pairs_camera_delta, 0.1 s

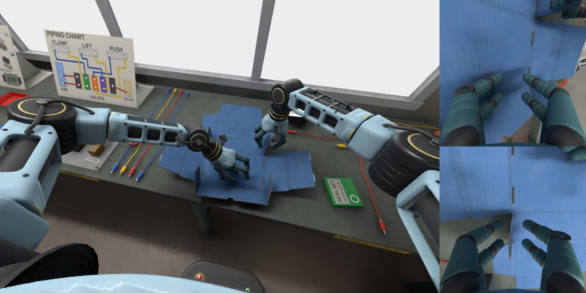R 181 -16 673, -4 61 79, -99 -14 6, 32, tips 19 -24 131, 19 24 131, -19 24 131, -19 -24 131. L 73 94 613, 64 55 54, 75 -31 -58, 31, tips 19 23 131, 19 -24 131, -19 -24 131, -19 24 131. Base. Head 11 52. Camera 577, 0 -62 -79

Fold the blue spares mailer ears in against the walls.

R: position x=+0 y=+0 z=+0 grip=-1 thumb thumb_x=+0 thumb_y=+0 thumb_z=+0 index index_x=+0 index_y=+0 index_z=+0 middle middle_x=+0 middle_y=+0 middle_z=+0 ring ring_x=+0 ring_y=+0 ring_z=+0 | L: position x=+2 y=+13 z=+9 rotation rx=+0.0 ry=+1.0 rz=-1.0 grip=+1 thumb thumb_x=+0 thumb_y=+0 thumb_z=+0 index index_x=+0 index_y=+0 index_z=+0 middle middle_x=+0 middle_y=+0 middle_z=+0 ring ring_x=+0 ring_y=+0 ring_z=+0 | base forward=+0 left=+0 turn_left=+0.0
